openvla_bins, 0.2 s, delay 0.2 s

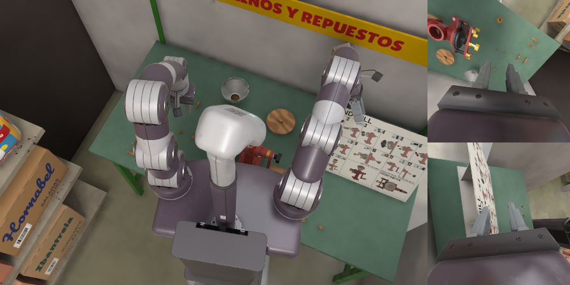R 503 -95 1352, 37 84 39, -39 52 -76, 41. L -105 -113 1287, 2 41 91, -99 -12 8, 34. Base. Camera 1515, -4 -41 -91

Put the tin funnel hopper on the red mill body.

128 128 128 128 128 128 110 128 128 128 128 128 128 93 135 101 128
